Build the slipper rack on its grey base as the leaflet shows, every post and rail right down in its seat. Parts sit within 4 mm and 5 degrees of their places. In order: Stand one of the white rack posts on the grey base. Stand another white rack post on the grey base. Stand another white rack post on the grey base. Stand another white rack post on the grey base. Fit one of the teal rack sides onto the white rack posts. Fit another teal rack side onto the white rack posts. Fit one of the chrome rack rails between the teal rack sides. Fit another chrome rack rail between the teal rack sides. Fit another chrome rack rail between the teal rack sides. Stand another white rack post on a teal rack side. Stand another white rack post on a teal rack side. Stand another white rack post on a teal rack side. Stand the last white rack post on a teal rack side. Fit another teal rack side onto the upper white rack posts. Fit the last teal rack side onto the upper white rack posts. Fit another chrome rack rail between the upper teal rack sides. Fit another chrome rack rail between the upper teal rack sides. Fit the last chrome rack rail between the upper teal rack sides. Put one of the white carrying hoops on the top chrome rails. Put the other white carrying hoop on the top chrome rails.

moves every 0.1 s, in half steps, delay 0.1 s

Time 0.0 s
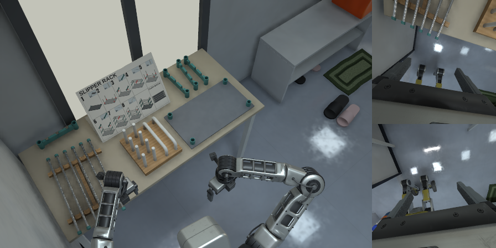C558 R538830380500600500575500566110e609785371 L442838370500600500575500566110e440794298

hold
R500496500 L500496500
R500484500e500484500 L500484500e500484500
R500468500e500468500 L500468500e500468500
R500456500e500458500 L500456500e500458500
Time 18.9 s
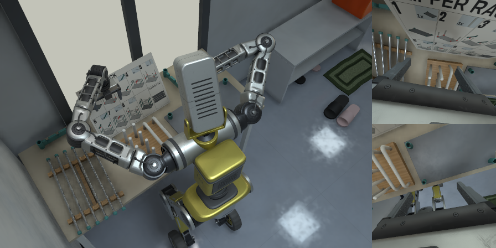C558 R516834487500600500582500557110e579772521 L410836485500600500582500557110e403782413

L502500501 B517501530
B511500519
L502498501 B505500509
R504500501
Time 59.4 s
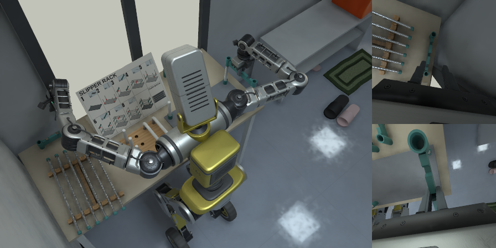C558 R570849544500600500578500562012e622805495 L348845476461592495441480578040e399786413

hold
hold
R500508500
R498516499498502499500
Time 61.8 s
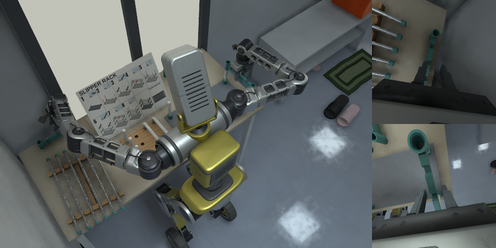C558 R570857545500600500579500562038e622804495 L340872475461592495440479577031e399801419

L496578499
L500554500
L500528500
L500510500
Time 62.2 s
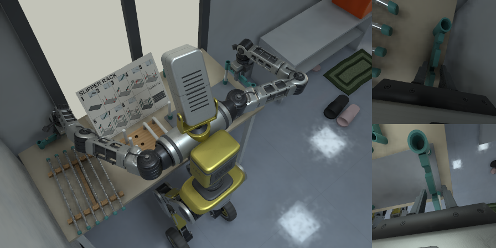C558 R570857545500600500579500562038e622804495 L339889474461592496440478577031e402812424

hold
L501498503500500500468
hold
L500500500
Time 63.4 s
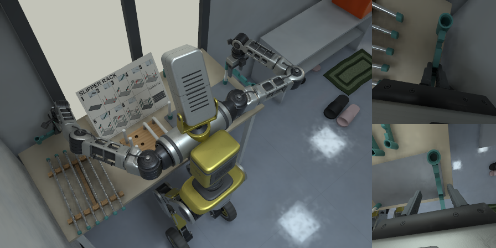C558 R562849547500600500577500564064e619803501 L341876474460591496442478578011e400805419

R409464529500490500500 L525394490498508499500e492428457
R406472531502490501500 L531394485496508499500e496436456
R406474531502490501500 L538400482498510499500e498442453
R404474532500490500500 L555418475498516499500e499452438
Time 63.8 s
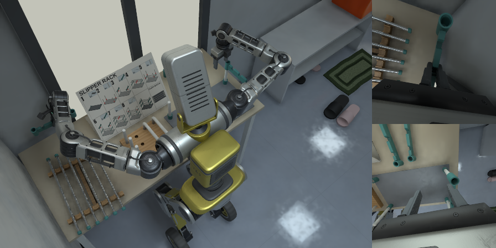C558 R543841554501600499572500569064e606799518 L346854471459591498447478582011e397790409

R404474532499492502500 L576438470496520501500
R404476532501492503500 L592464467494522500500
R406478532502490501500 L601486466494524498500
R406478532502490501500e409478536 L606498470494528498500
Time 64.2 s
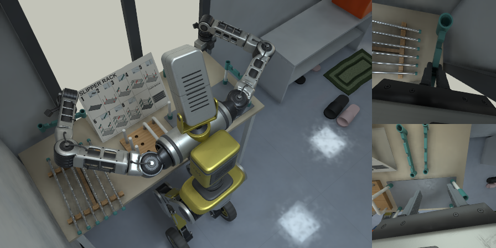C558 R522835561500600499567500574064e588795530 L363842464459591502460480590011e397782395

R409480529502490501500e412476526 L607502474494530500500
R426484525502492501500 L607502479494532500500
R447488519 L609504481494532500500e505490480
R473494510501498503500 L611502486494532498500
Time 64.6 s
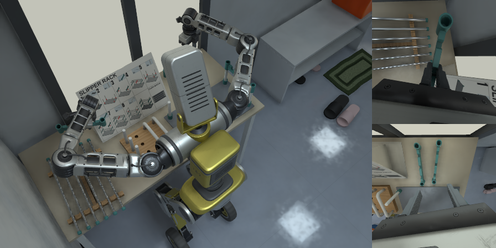C558 R504831567501600500562500578064e570791536 L386843459459591508482483597011e397782385

R492500504 L613502491494532498500
R499502502500500500500 L613502498494532500500
R500500500 L612504501494532500500
L612506506494532500500e505476559
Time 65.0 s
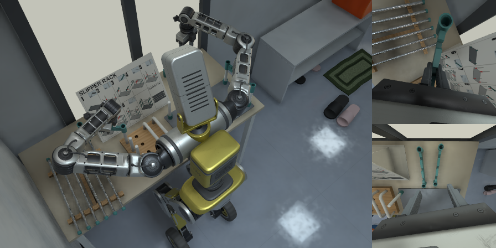C558 R502831568500600500562500578064e566790537 L410843457461591514505487599011e398779386

L613504510494532500500e510468574
L611504516494532500500e518466587
L609504522494532498500e525470596
L610504526494532498500e535476606
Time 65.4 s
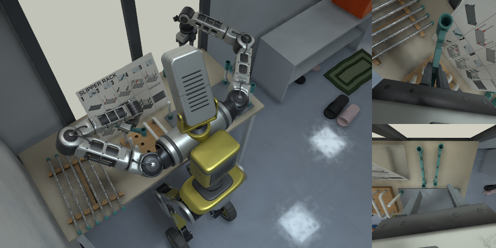C558 R502831567500600500562500578064e566790537 L433844460464592518528492596011e401773401

L610504530496530499500e544480609
L608504536496530501500e555486609
L604504541494530500500e561492602
L604504543494532498500e567496594
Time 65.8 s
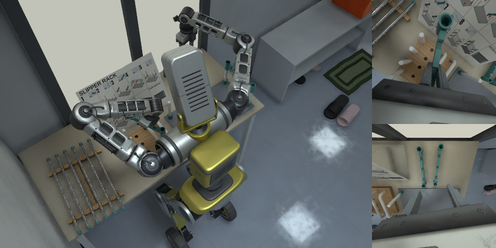C558 R502831567500600500562500578064e566790537 L457845466469592522549496587011e410768425

L602504547496532499500
L599504550496530499500
L597506556496530501500
L593506556496530501500
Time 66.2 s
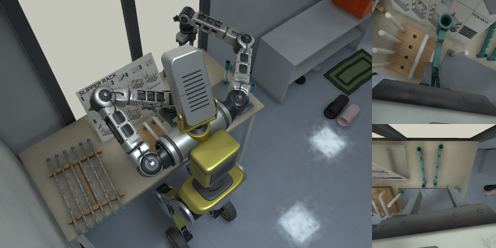C558 R502831567500600500562500578064e566790537 L478845477474593525567499574011e425768444

L586508552496528499500
L559518536498518499500
L533526520
L513520511
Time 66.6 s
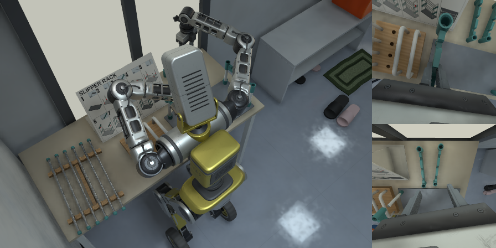C558 R502831567500600500562500578064e566790537 L494849486478594526578501562011e439772455

hold
hold
hold
hold
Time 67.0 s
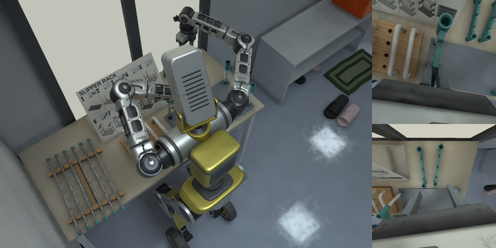C558 R502831567500600500562500578064e566790537 L495850487478594527578501562011e441774456

L498508499501502498500
L498516499e498502499
L498522499
L500522500
L501524498
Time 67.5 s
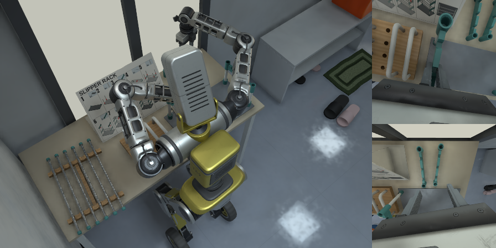C558 R502831567500600500562500578064e566790537 L495853486479594527579500561011e441775456

L500526500
L500518500
hold
hold
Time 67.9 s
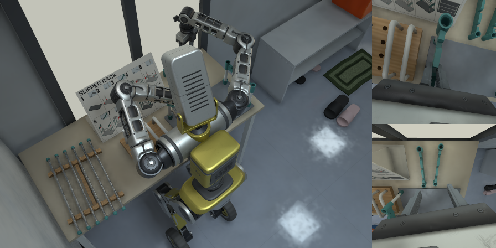C558 R502831567500600500562500578064e566790537 L495857486479594527579499561011e441777458

L500500500
hold
hold
hold
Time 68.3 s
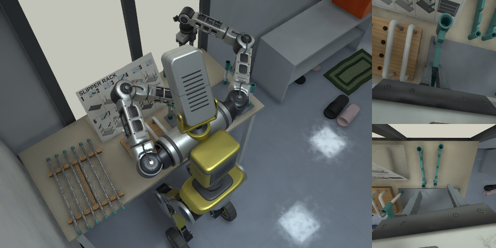C558 R502831567500600500562500578064e566790537 L495857486479594527579500561011e441777458

L500500500500500500526
hold
hold
hold
hold
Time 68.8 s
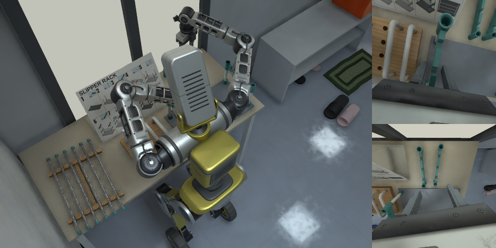C558 R502831567500600500562500578064e566790537 L495857486479594527579500561037e441777458

L500482500
L498460499500500500493
L482452496
L462454493498500499500
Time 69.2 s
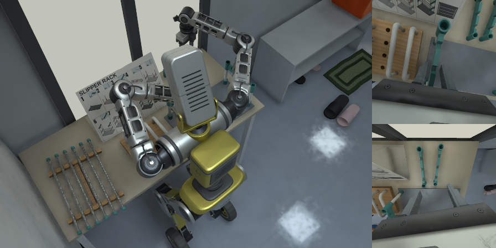C558 R502831567500600500562500578064e566790537 L494852486479594527579500561030e441775456

L435470486499498497500
L412490479499498497500
L399504473498498499500e417498435
L399510468496498499500e420502427
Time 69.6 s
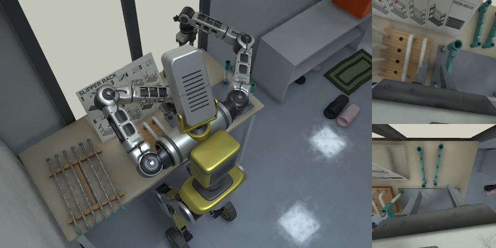C558 R502831567500600500562500578064e566790537 L482846484480594526578499562030e428772447

L400510465e423508418
L400512458498498499500e428512409
L401510456498496499500
L403510455496496499500
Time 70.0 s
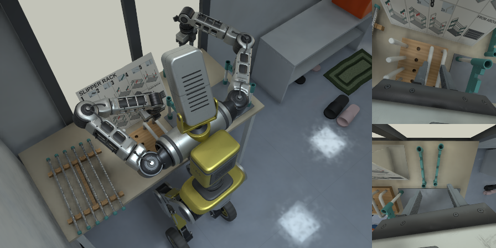C558 R502831567500600500562500578064e566790537 L457849475481595525578499563030e410773430

L407512452
L409514446496498499500
L411512441e474522381
L414512438498496499500
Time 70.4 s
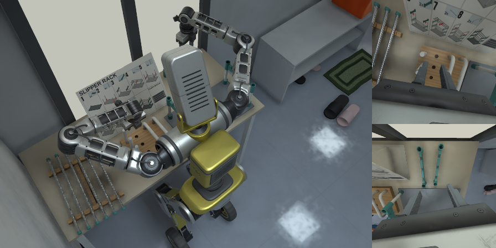C558 R502831567500600500562500578064e566790537 L437852464482596522576499564030e399779406

L417514435498496499500
L419516429496498499500
L422516426496498499500
L427518423
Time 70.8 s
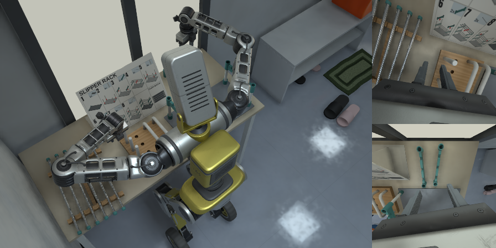C558 R502831567500600500562500578064e566790537 L419855450483596521575499566030e397786378

L431520420498496499500
L434518417496496499500
L437518414
L442520412496498499500
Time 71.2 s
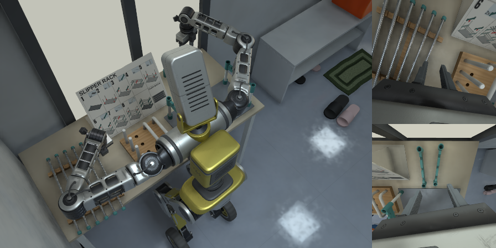C558 R502831567500600500562500578064e566790537 L405858432484597519574499567030e406798353

L445520409e573558426
L448518407496498499500
L455518406
L458520402496498499500
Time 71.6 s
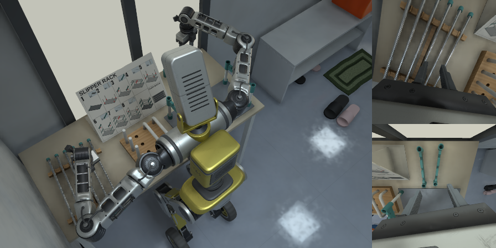C558 R502831567500600500562500578064e566790537 L394862415485597517573499568030e421810336

L461520401e568530465
L462520404498498499500e561526473
L470516417498498499500e547518481
L478510437e529506489
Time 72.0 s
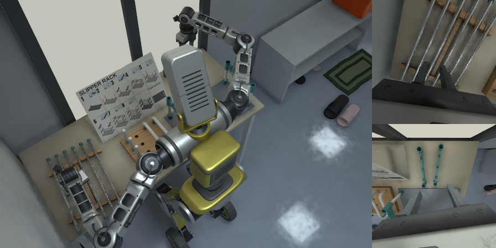C558 R502831567500600500562500578064e566790537 L386866394486598516572499569030e436817328

L487506466497498501500e515504495
L494502487
hold
hold
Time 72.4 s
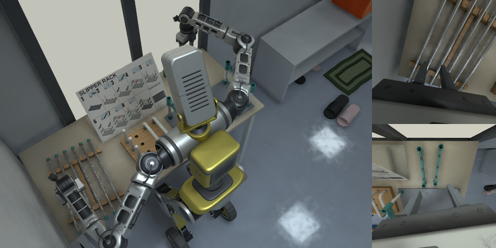C558 R502831567500600500562500578064e566790537 L382868386486598515572500570030e441818326

hold
B497500505
B492500515
B486500527
L501500498 B479499539
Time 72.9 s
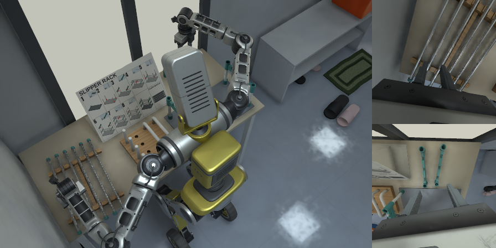C558 R499831565500600500560500580064e565790537 L385868380485598514569500572030e443818323

R498500499 L501500498 B473499550
R498500499500498500500 B468498560
L501500498 B464498567
B461497572
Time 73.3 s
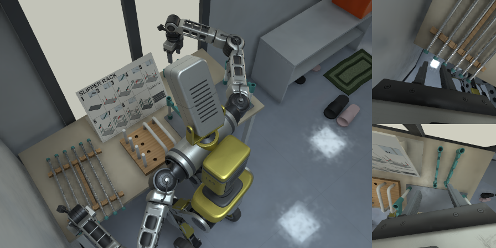C558 R484831552500600499546500589064e555790534 L401868351483598512557500582030e465818306

R501498498 L503500499 B460497576
B459497578
B459497577
R500500500 B461497574
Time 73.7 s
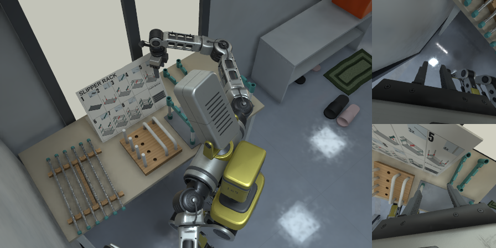C558 R468831528501600500524500597064e540790527 L433868313481598508537500593030e505818285

B463498569
R499502502 B467498563
B471499554
B477499544
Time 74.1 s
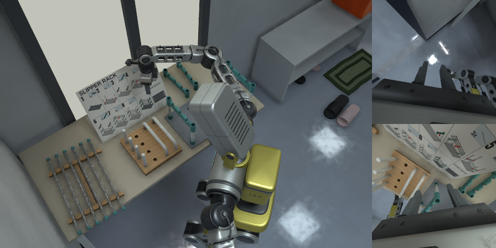C558 R459831507501600500507500600064e529790518 L463868290480598504520500598030e545818273

R501502503 L497500501 B483499533
B489499521
L497500501
R499500502 L497500501 B500500496
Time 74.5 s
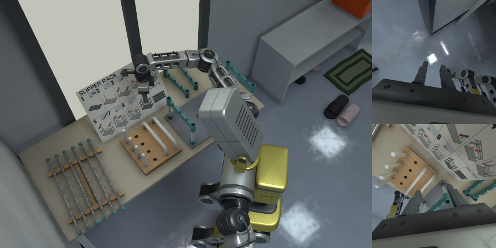C558 R456831495500600500496500600064e524790513 L483868279479598502509500600030e565818271

B501501485
B500501475
R504498501 L499500502 B500500466
R501500503500502500500 B500500457
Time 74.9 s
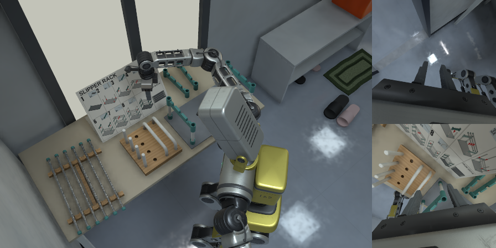C558 R461831500500600500501500600064e529790514 L476868283480598503515500599030e560818271

R501502503 B500500448
B499500440
R502500501 L500498500 B499500433
L499498502500502500500 B500500428
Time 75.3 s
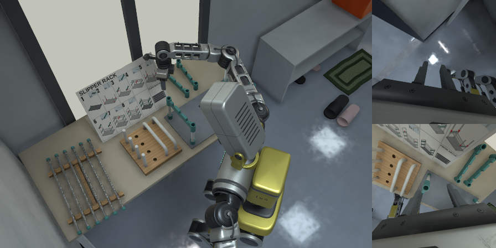C558 R480831516500600500518500598064e548790519 L460868299481598506530500595030e542818273

B500500424
R500500500 B500500421
L500500500 B500500419
B500500418
